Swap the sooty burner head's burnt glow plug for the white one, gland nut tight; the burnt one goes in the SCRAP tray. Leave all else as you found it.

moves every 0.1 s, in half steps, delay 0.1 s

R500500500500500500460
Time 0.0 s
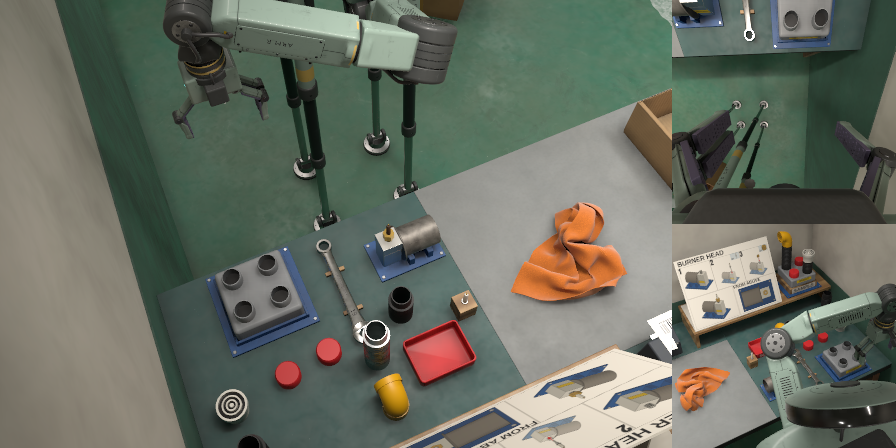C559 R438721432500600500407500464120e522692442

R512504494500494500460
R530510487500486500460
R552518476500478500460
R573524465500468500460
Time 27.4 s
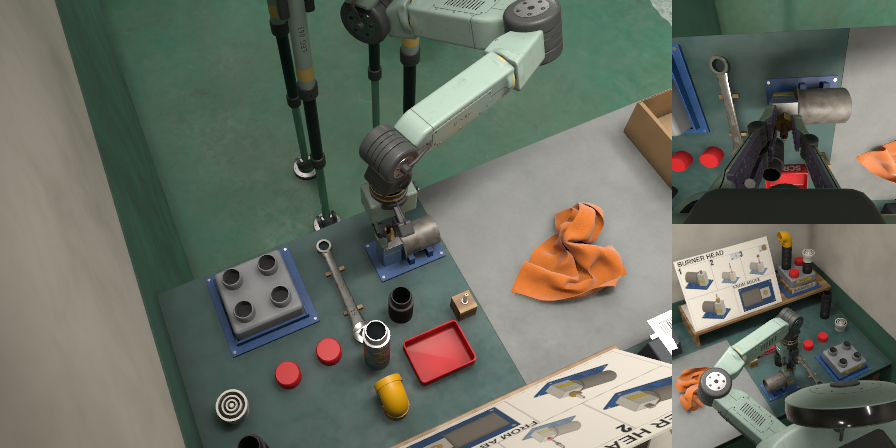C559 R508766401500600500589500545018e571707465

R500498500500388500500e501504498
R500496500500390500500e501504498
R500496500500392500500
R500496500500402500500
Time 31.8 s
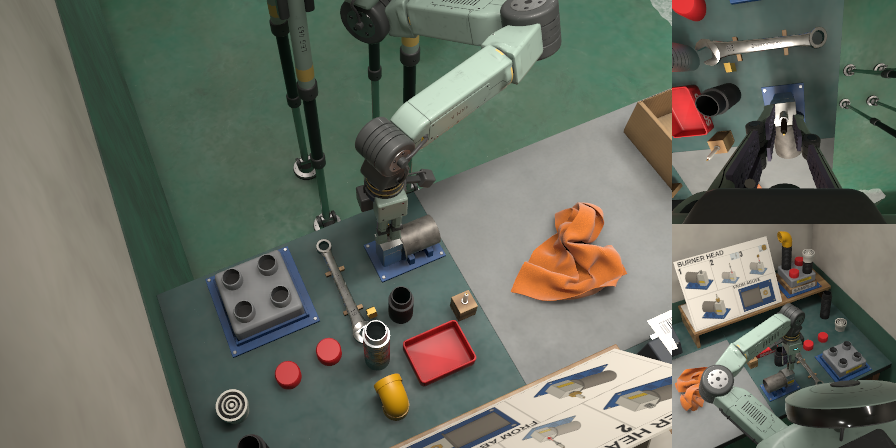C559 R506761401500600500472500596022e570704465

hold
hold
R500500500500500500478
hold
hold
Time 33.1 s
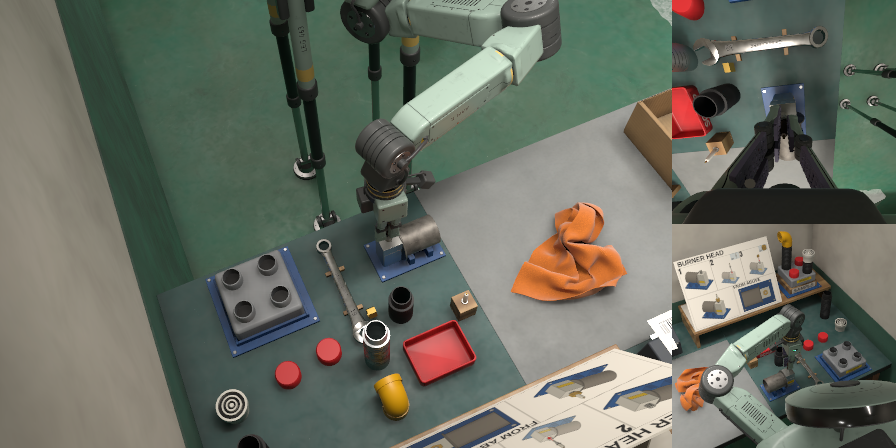C559 R506761401500600500472500596007e570704465

R501416496
R510428473498500509500
R521454448495498516500
R532492424491494523500e511540486
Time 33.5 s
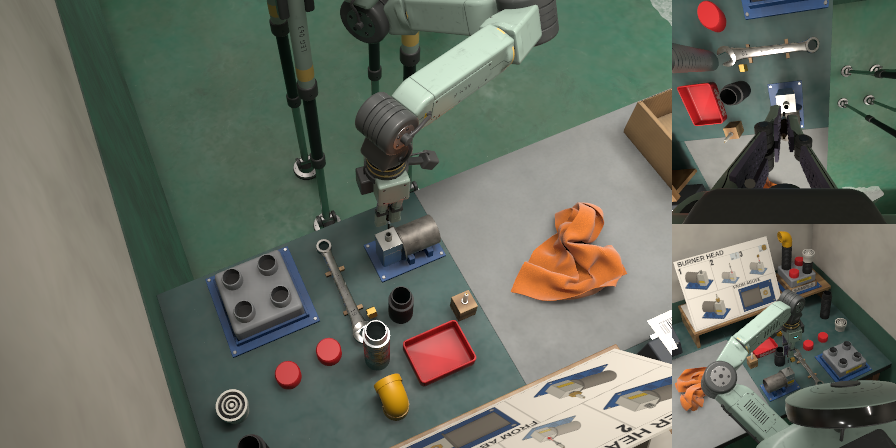C559 R507745398498600499472501596007e568698466

R534524413488494526500
R537538410489494529500
R537540410490492527500
R537540406489492529500
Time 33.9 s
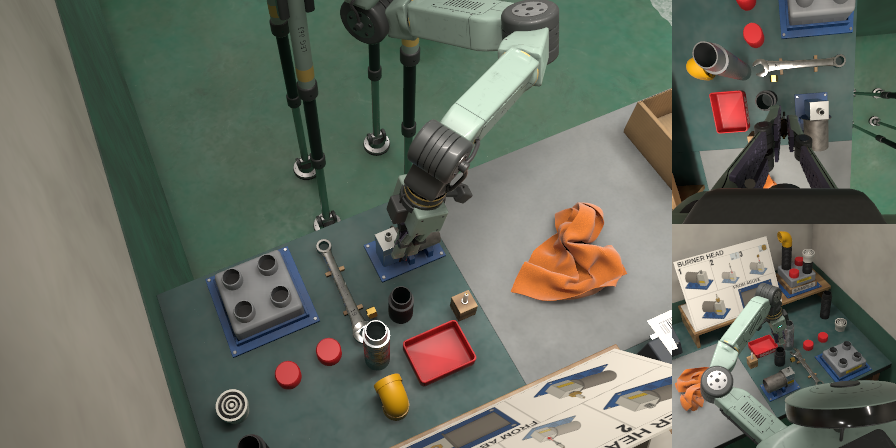C559 R514746383481598493468501595007e570709463

R537540406489494529500
R536540407489494529500
R535542409490492527500
R528548429490494520500
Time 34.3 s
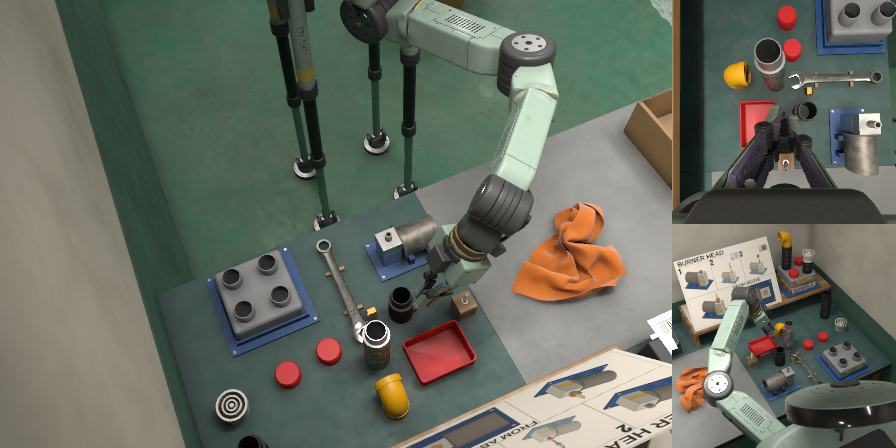C559 R522754363461591485464500593007e569722456

R521556448492496514500
R510550473496496509500
R504538491498498503500
R501520498
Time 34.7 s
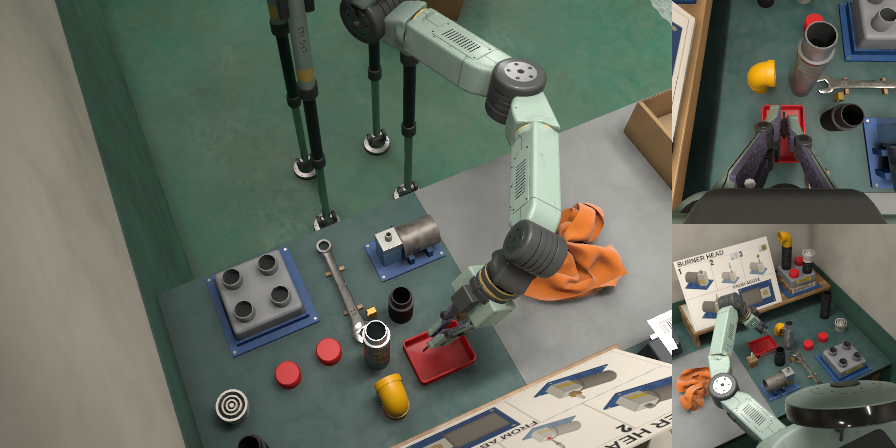C559 R528765350449583479461499592007e566732452

R500506500
hold
hold
R498514499
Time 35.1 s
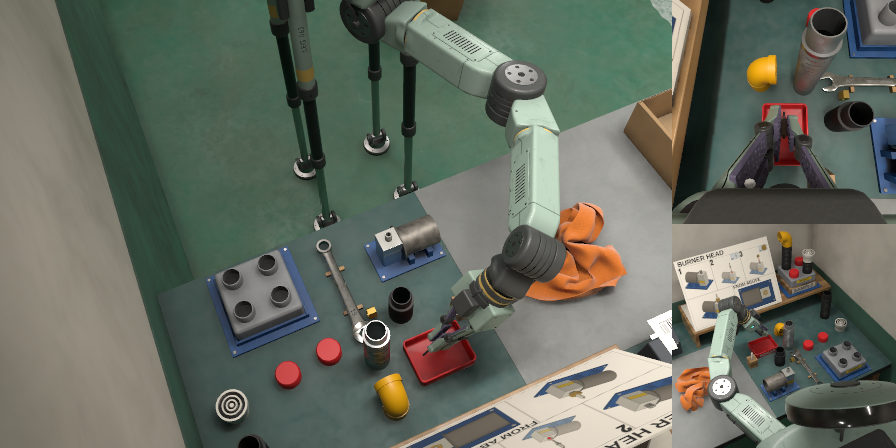C559 R528768349449583478460500592007e566733452

R498526499
R498534499
R500538500
R500534500
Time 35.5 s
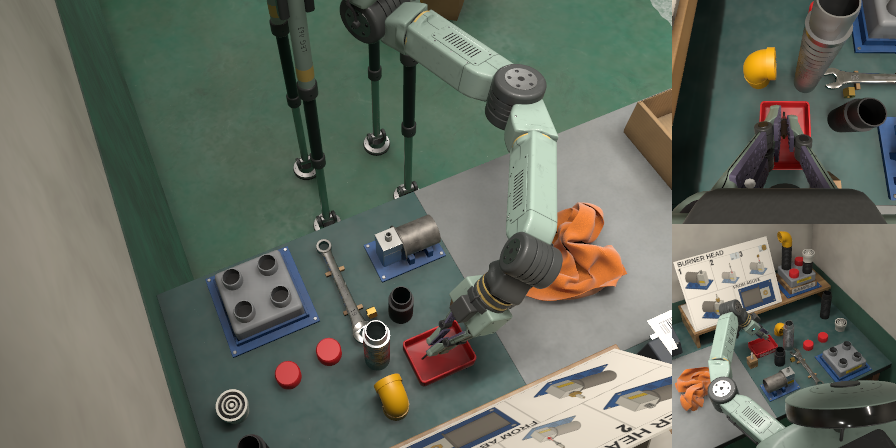C559 R528774349449583478460500592007e567735452

R500526500
R500512500
hold
hold
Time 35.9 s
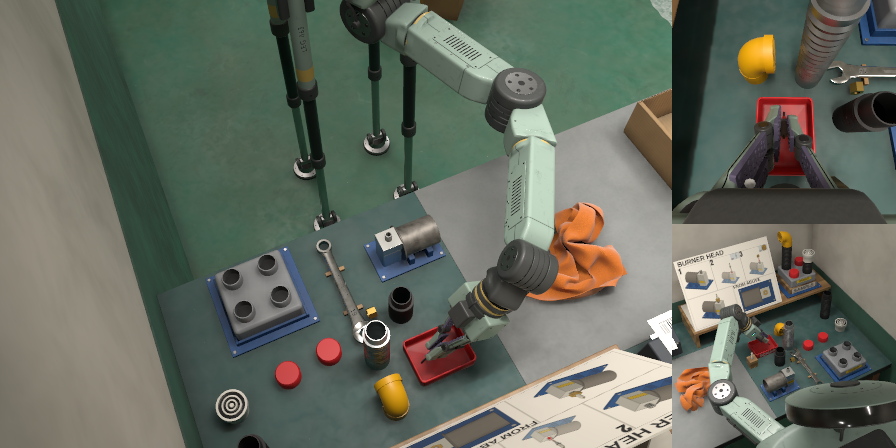C559 R528779349449583478460500592007e567738452

R501500498500500500517
hold
R500500500
hold
hold
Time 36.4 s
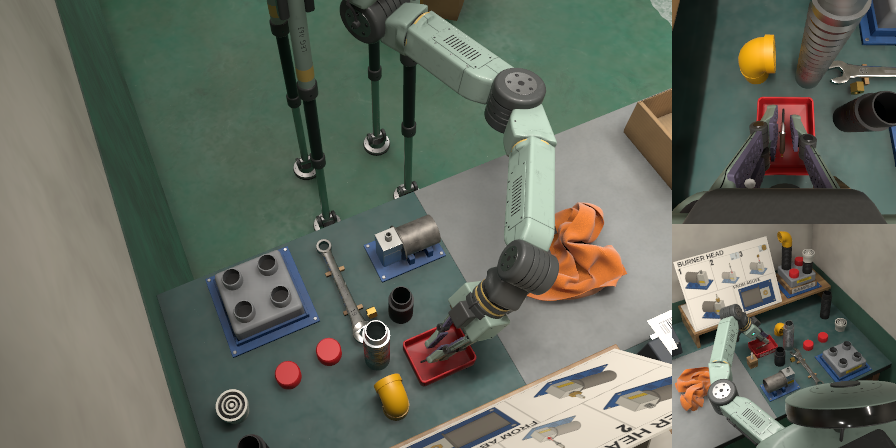C559 R528779349449583478460500592019e567738452

hold
R500490500
R500474500
R504450505501500496500
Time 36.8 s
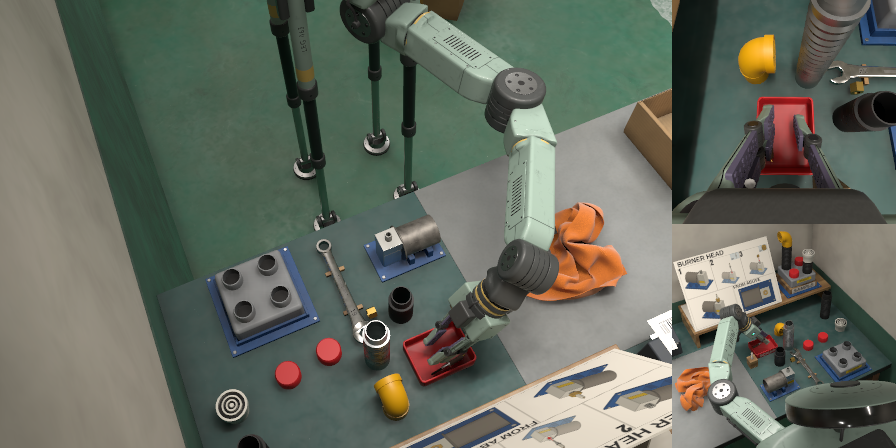C559 R528778349449583478460500592024e567738452

R509432514504500491500
R516432529510500480506
R525446546514500468500
R531464555517500460500
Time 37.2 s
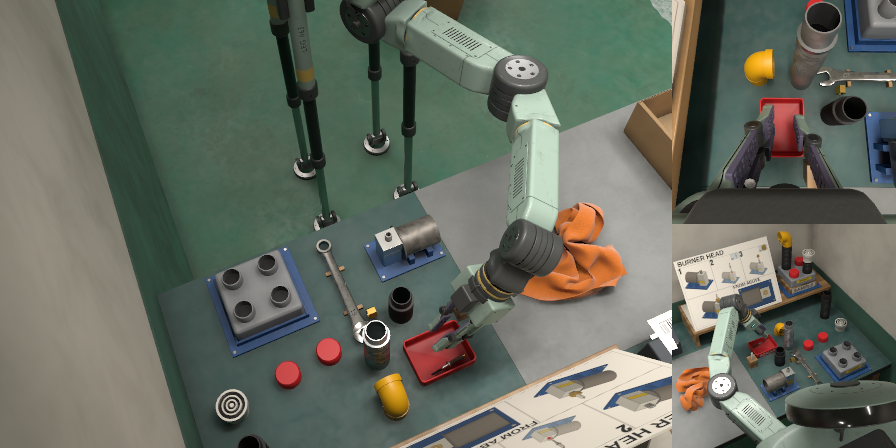C559 R530765352455587481460500592024e567728453

R537470557518500459500
R536474556518500459500e493448510
R534480555517500460500
R527502545514500468500
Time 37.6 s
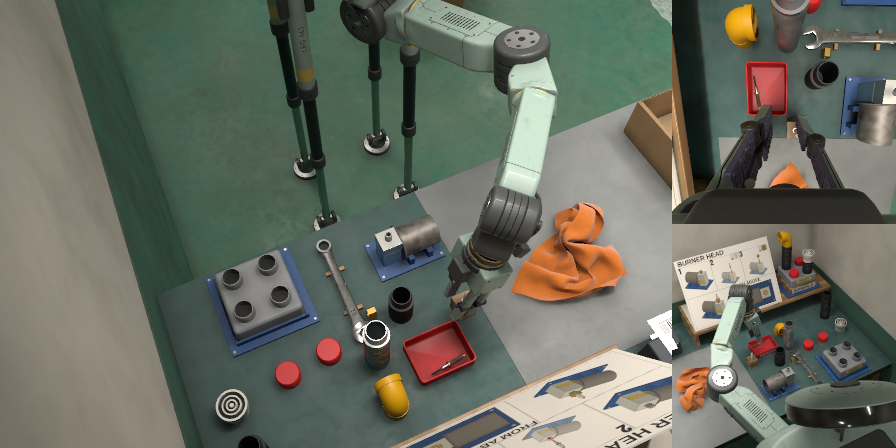C559 R537758365483598492460500592030e567715456

R515536526510502480500
R508550513
R502542504502500497500
R499524502
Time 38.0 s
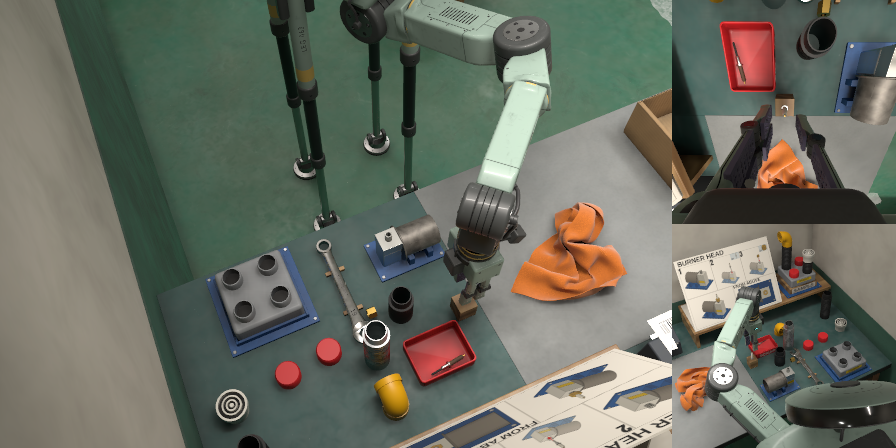C559 R540762371499600500460500592030e567713458

R497510500
hold
hold
hold
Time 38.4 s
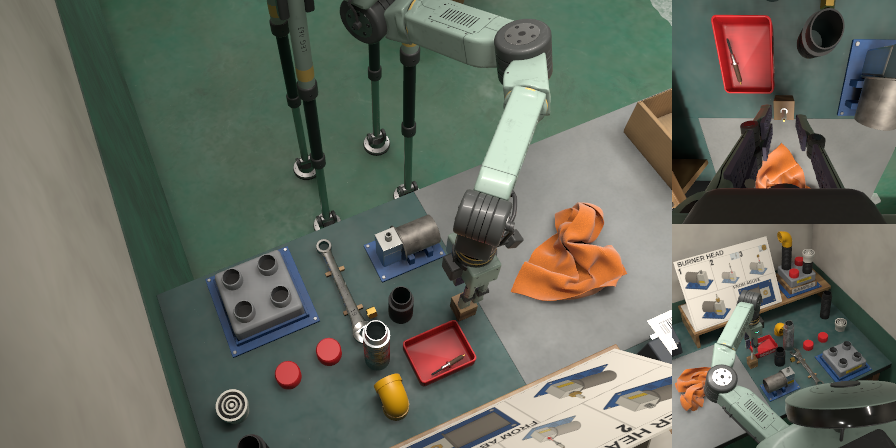C559 R540766372500600500460500592030e568714457

R500512500500500500490
R498526499
R498536499
R499540502
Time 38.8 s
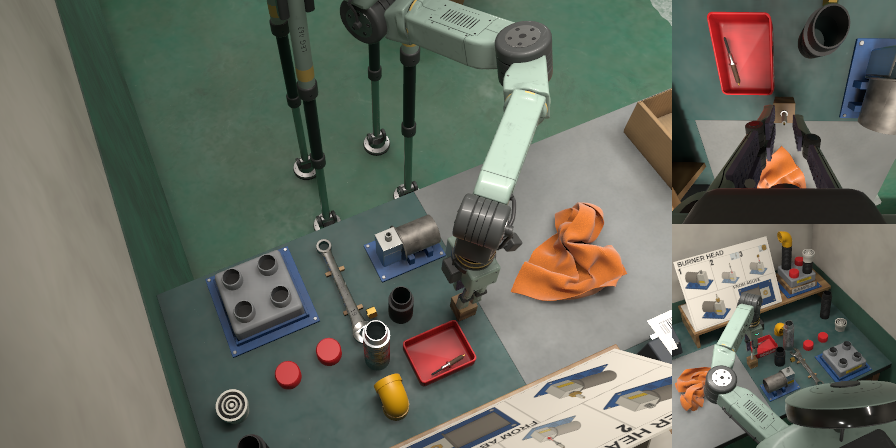C559 R540770371500600500460500592020e568715457

R499536502
R500524500
R500512500
hold
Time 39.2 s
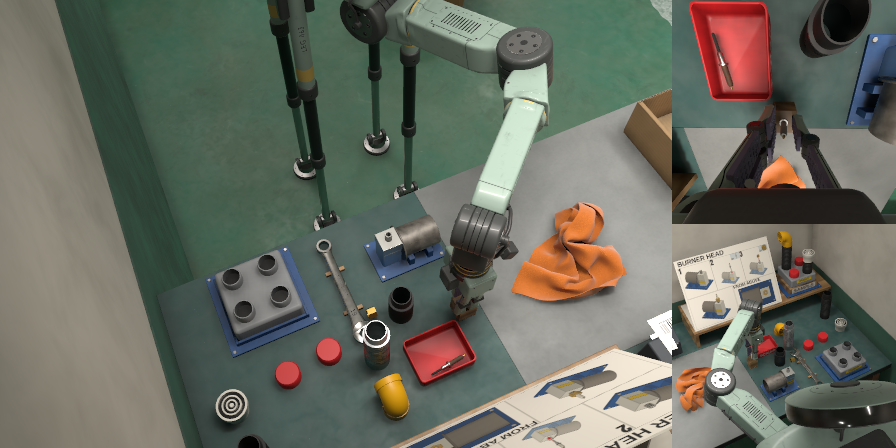C559 R540776372500600500460500592020e569718457

hold
R500500500500500500480
hold
hold
hold
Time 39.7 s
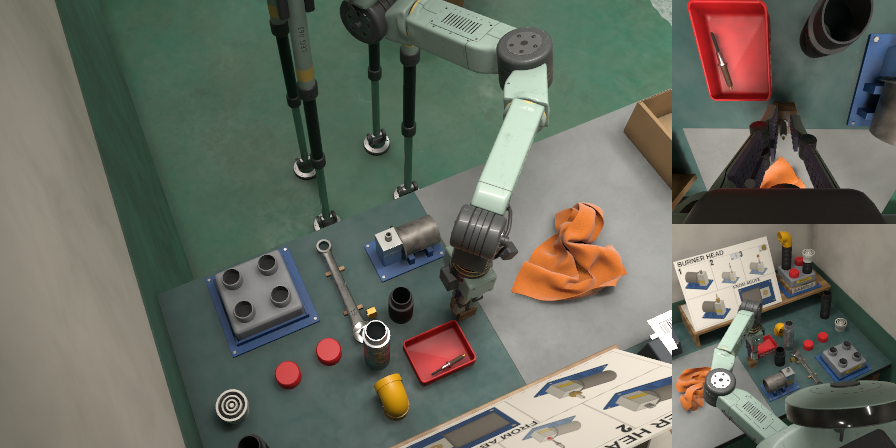C559 R540777372500600500460500592015e569719457

hold
hold
hold
hold
R500480500
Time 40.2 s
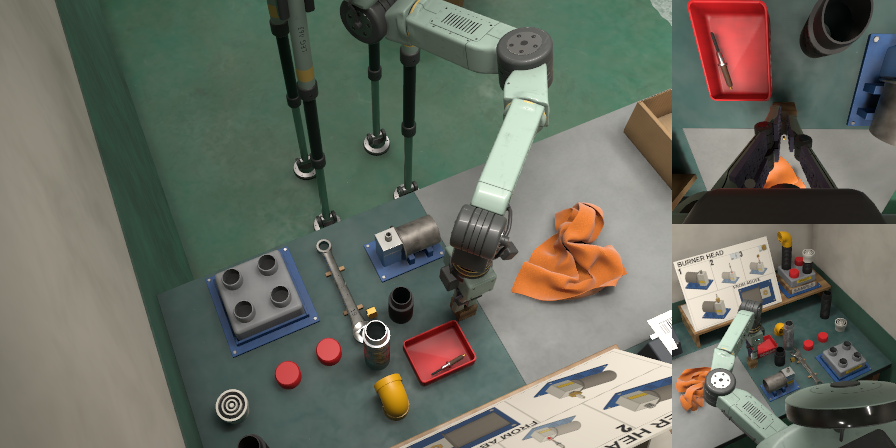C559 R540777372500600500460500592007e569719457

R500456500
R500432500
R499416502
R485416514500502500500
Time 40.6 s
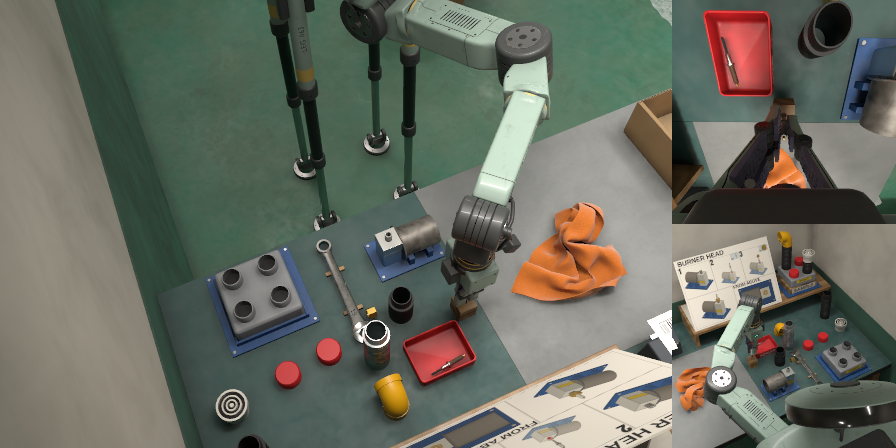C559 R540768372500600500460500592007e568714457

R467426528500504500500
R448444546500506500500
R433462560502508501500
R427472565502508501500
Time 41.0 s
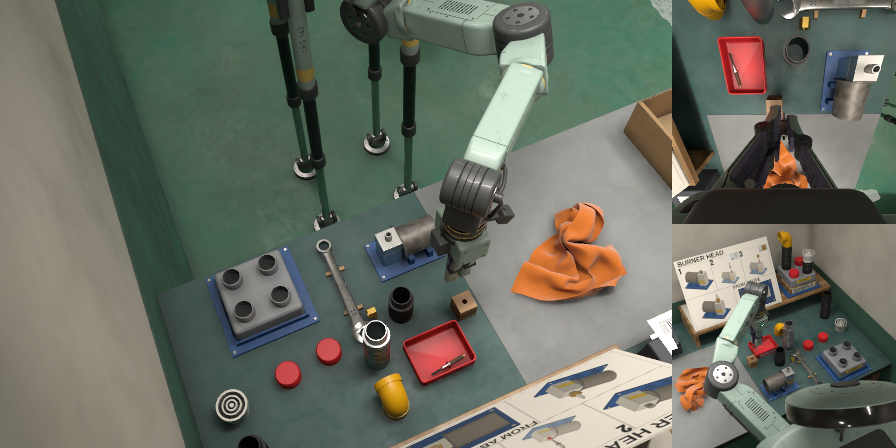C559 R533752377500600499462501593007e567706460

R428474564503506500500e504482515
R428476564503506500500
R429478562502508501500
R437496555502508501500
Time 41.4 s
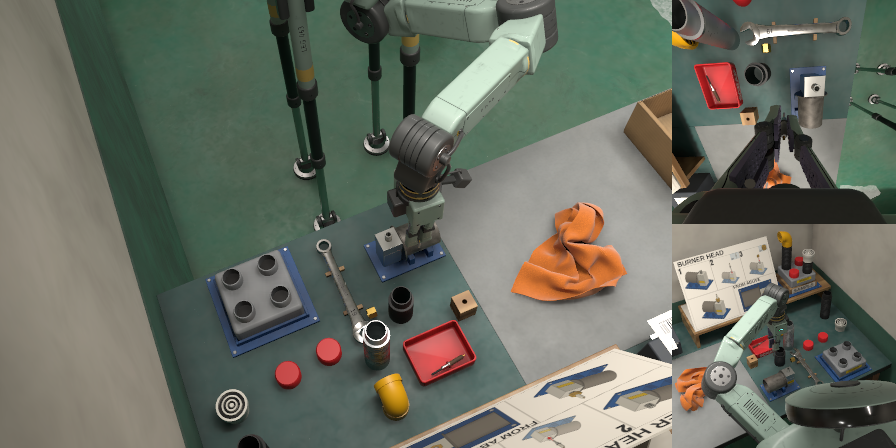C559 R517746391501600499468501595007e568701464

R449514545502506501500
R471524526
R490522510
R499516502
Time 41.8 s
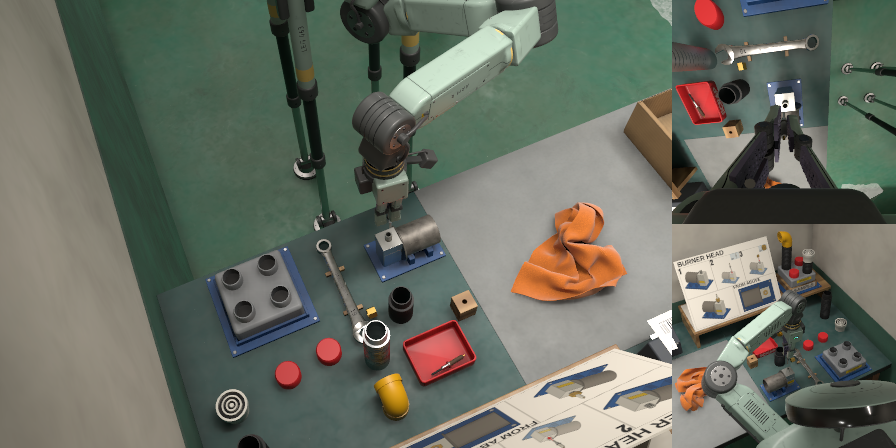C559 R506747401501600500472501596007e567699466

R501510498
R500506500
hold
hold
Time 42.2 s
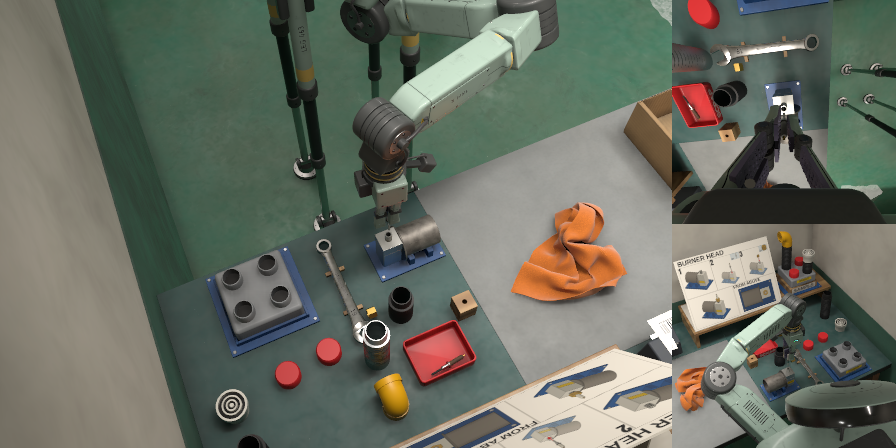C559 R506750401500600500472500596007e568700465

hold
R500510497
R500518497
R498522499
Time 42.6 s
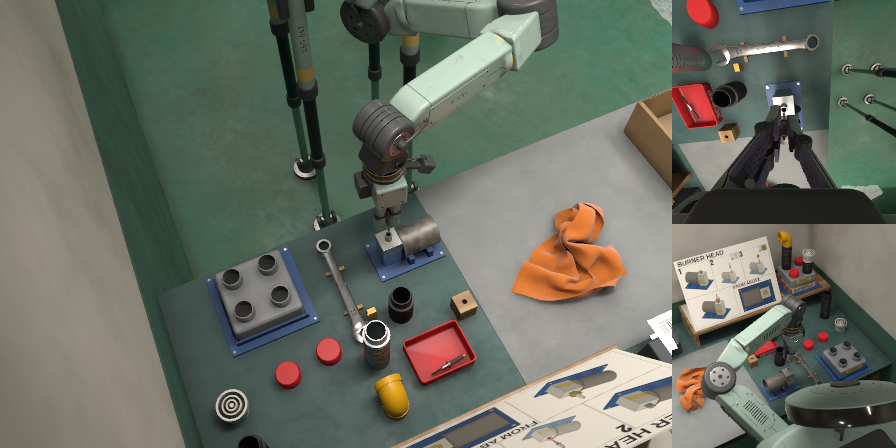C559 R506751401500600500472500596007e568700465

R500520500
R500520500
R500522500
R500526500
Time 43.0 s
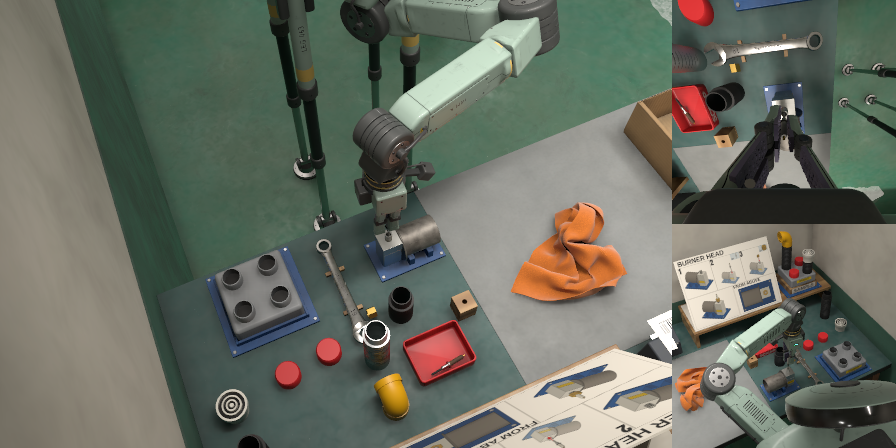C559 R506756400500600500472500596007e569702465

R500530500
R502528501e507520498
R500522500
R500510500
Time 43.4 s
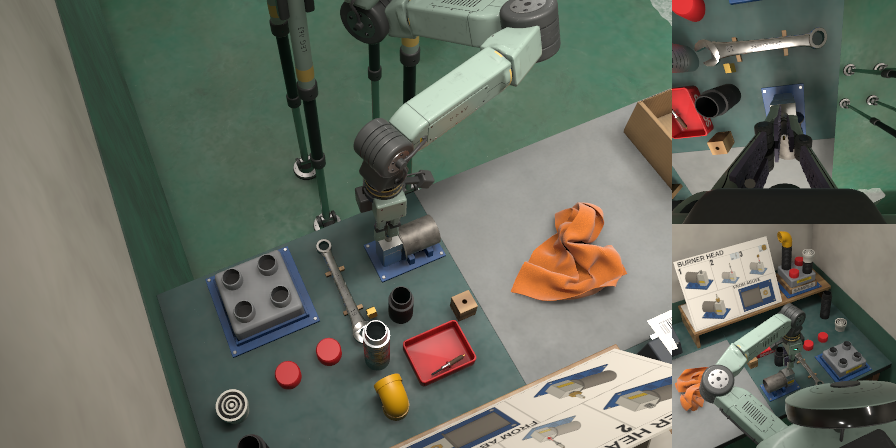C559 R506762401500600500472500596007e570705464

R500502500
R500502500
hold
R500502500500500500517
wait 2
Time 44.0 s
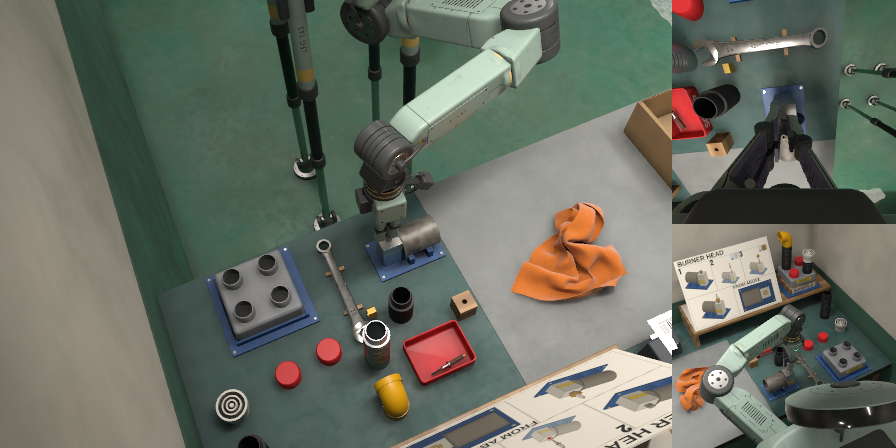C559 R506763401500600500472500596007e570706464

hold
hold
hold
R500496500
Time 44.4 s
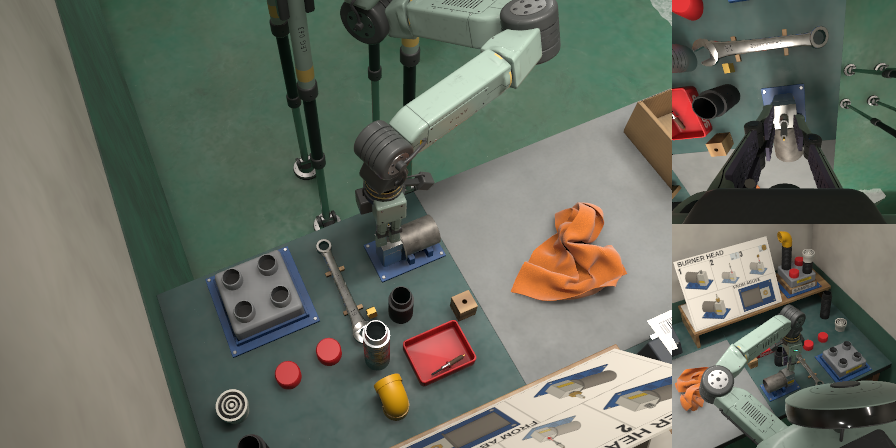C559 R506763401500600500472500596024e570706464

R500480500
R500458500500502500500
R500436497500512500500
R499428492500526500508
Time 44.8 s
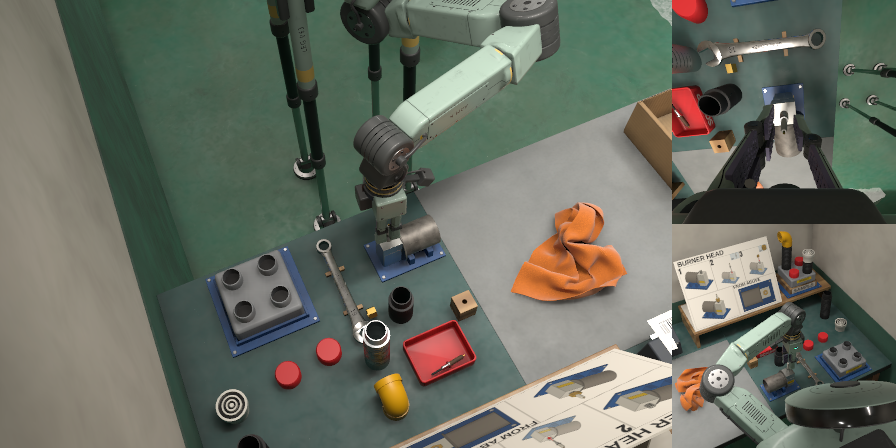C559 R506760401500600500472500596024e569704465

R497454480500558500500
R494492471500586500500
R492514467500598500500
R493518465500600500500
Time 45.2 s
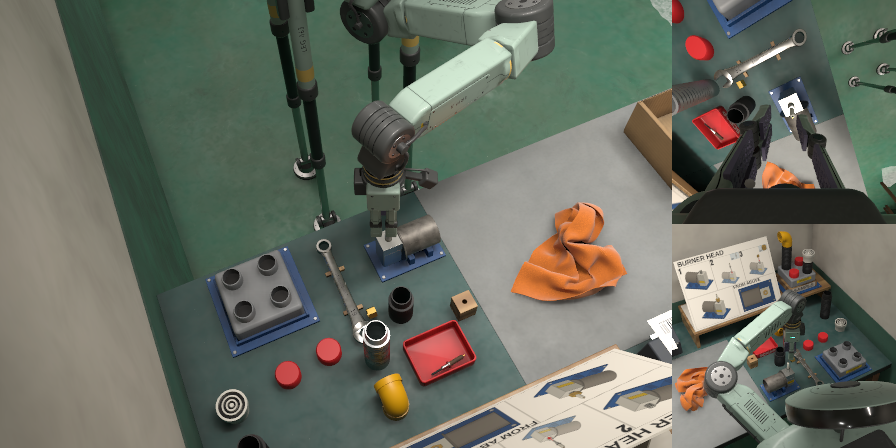C559 R505749397500600500513500599032e567704461

R495518466498602499500e488542466
R494520468498602499500
R494520468500600500500
R494520468500602500500e482502484
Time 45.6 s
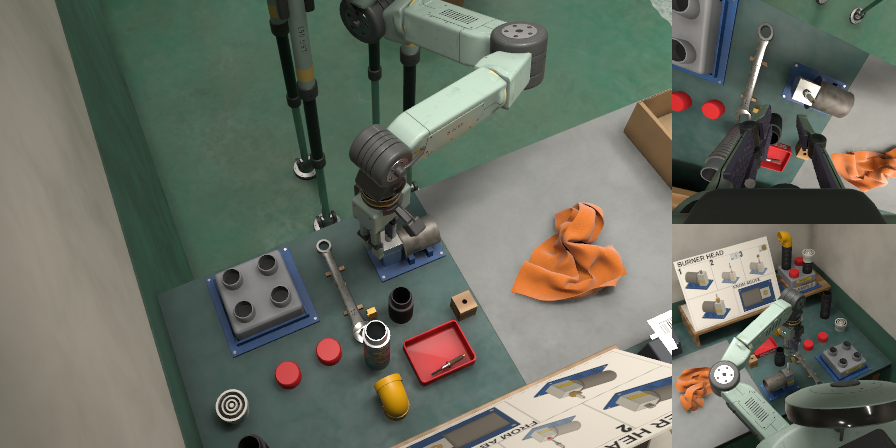C559 R504753389500600500578500563032e564712454

R494518468498600499500
R494516468497600500500
R495520466499602502500
R495520466498600499500
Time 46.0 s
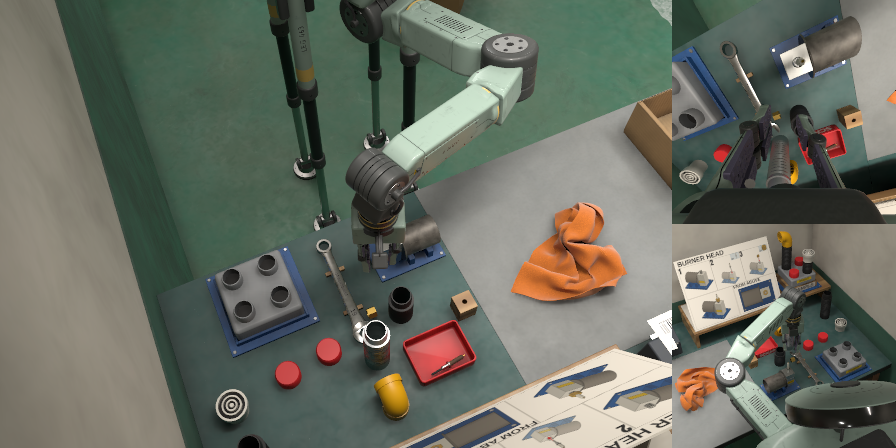C559 R503756383500600500600500501032e560715450

R494518468498602499500e480494487
R493520470500598500500
R496534472499584502500
R497552478497568500500
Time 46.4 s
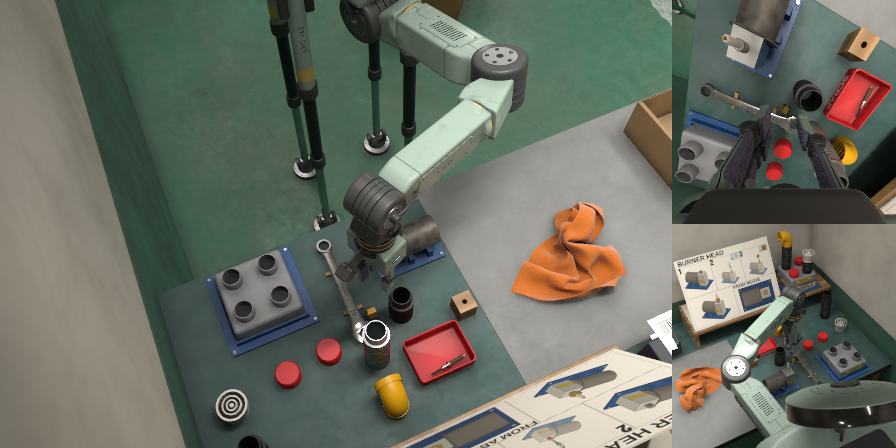C559 R502760376500600501573500432032e555716446

R500560487498540499500
R498562496500516500500
R498548499
R502530501
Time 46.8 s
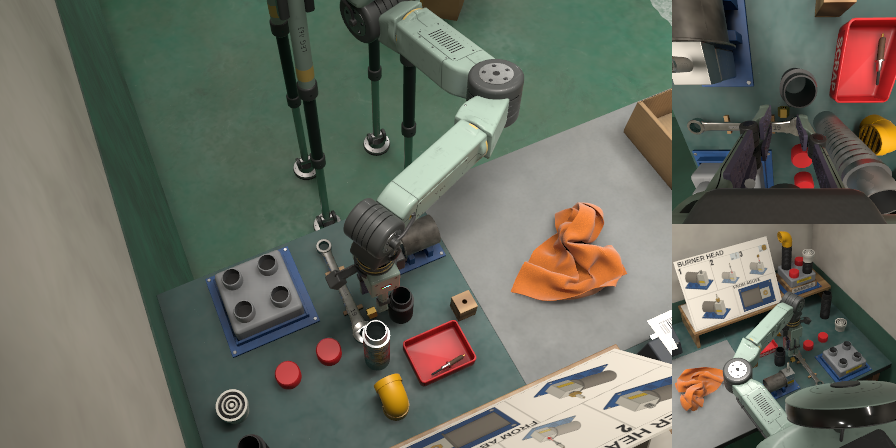C559 R501774372500600500538500408032e555724444

R502514501
R500508500
R500506500
hold
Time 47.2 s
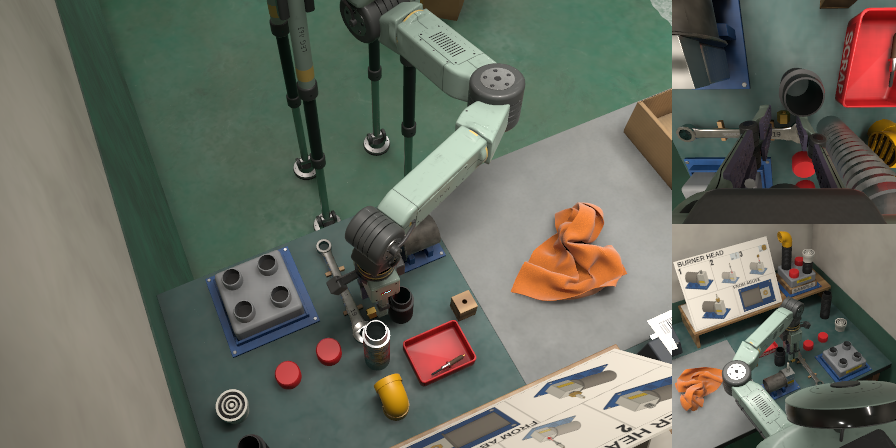C559 R501778372500600500538500408032e555726444

hold
hold
R500512500500500500496
R500526500
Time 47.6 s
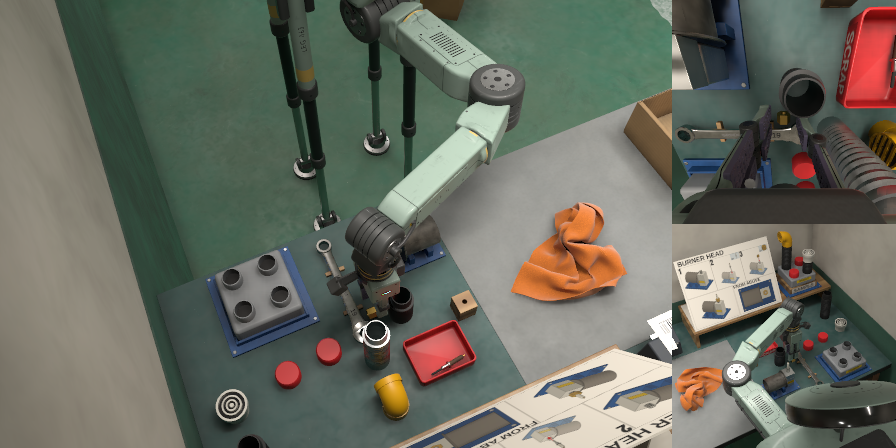C559 R501779372500600500538500408032e556726444

R500536500
R500536500
R500534500
R500528500
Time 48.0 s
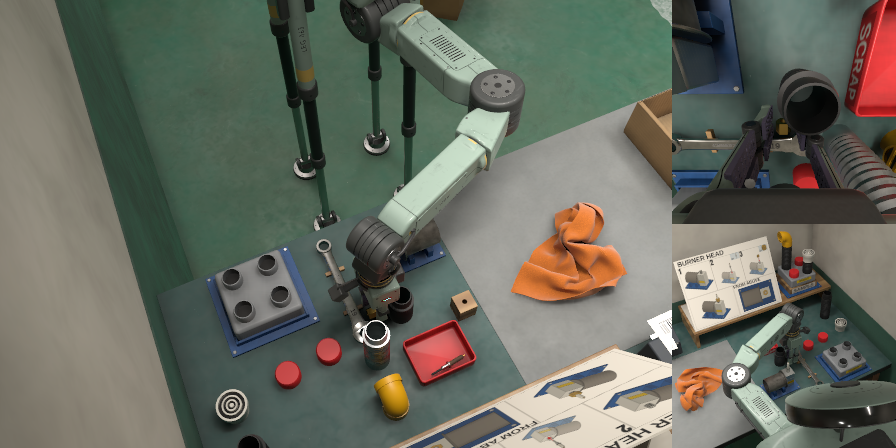C559 R501786372500600500538500408028e556729444

R500514500
R500514500500500500472
hold
R498514499500500497500
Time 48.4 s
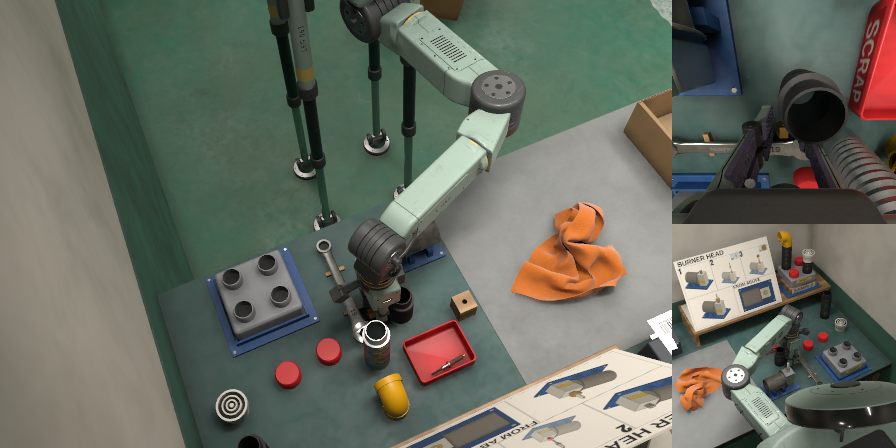C559 R501787372499600500538501408026e557731444

hold
hold
hold
hold
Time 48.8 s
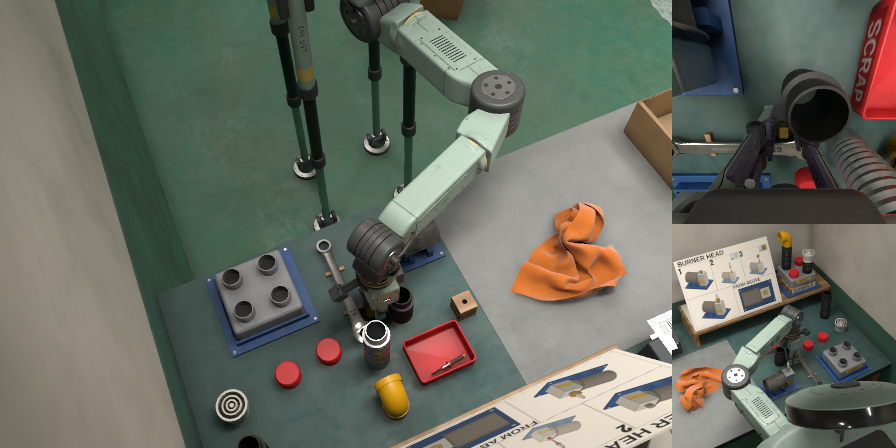C559 R501787373499600500538501407021e556731444

hold
R501508496
R502502497
R504500498
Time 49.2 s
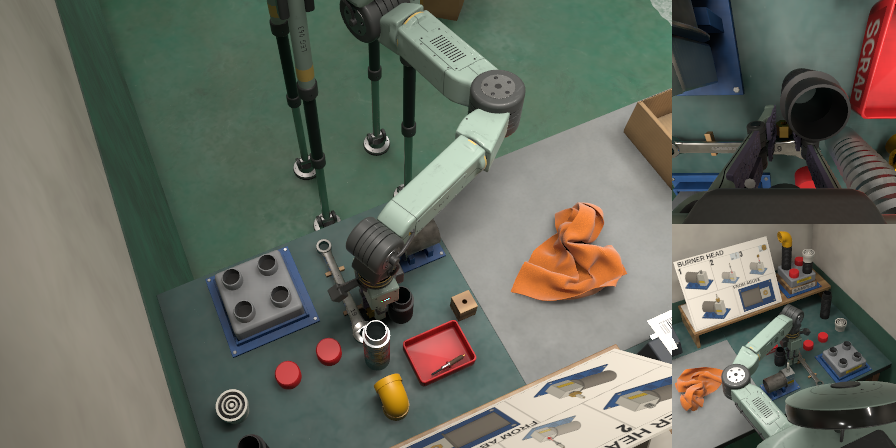C559 R501787373500600500538500407019e556730444

R505506504
R504510515
R501512526
R497512528
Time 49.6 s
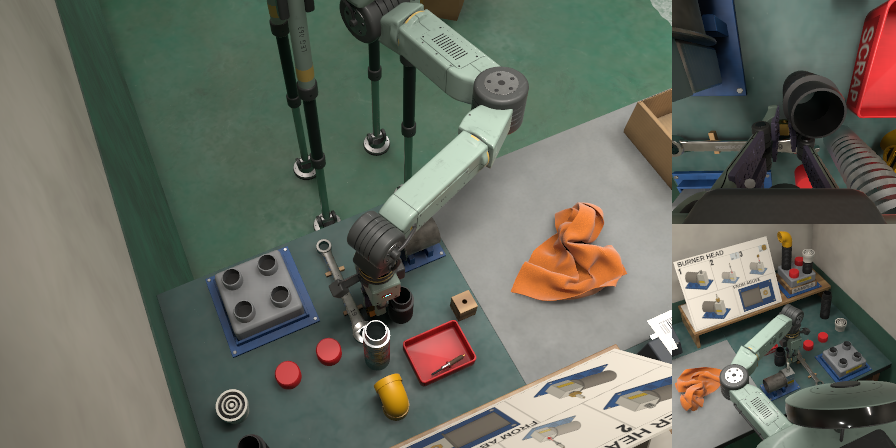C559 R502785374500600498538499408010e558729445

R496510522
R498510516
hold
hold
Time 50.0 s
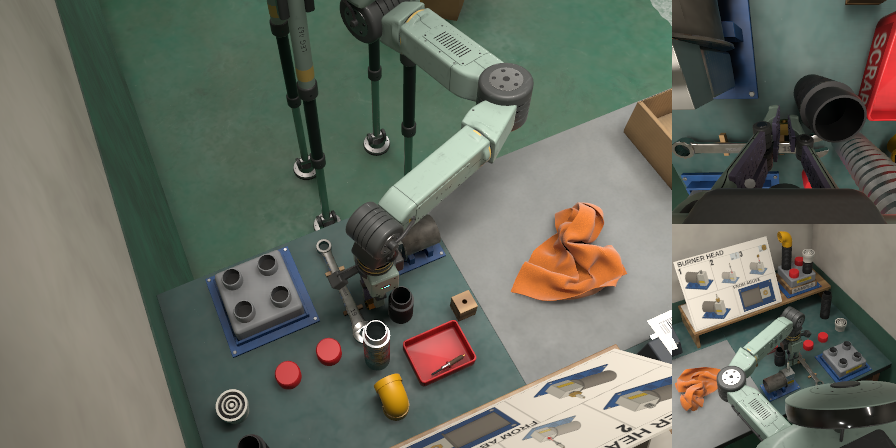C559 R501785377500600498539498408010e560729447

R499512504
R500512503503500500506
R499506502
R499498502503500500523
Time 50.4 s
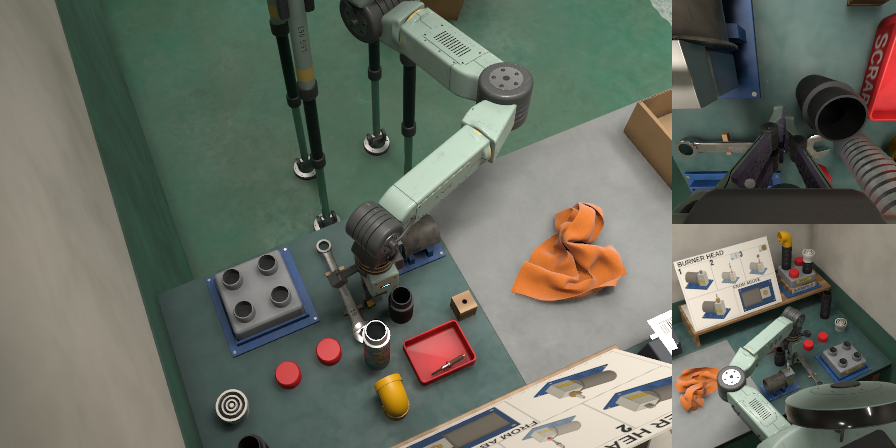C559 R501784378500600499538499408000e560729447

R497494498501496498500
R495488494500492500500
R495490494500492500500
R495494496500494500500
